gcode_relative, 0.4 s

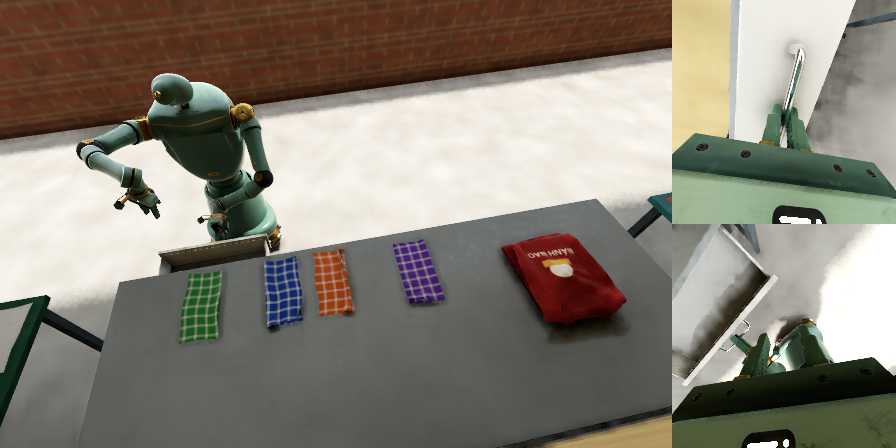R 590 -143 967, -6 -13 -99, -48 -86 15, 41. L 594 45 707, 97 1 -22, -22 -1 -97, 10. Base. Camera 1549 530 1955, -62 5 -78, 13 99 -4

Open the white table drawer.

T2 G91 G1 X-31.1 Y-1.4 Z0.0 A-0.1 B0.0 C1.3 S1.2
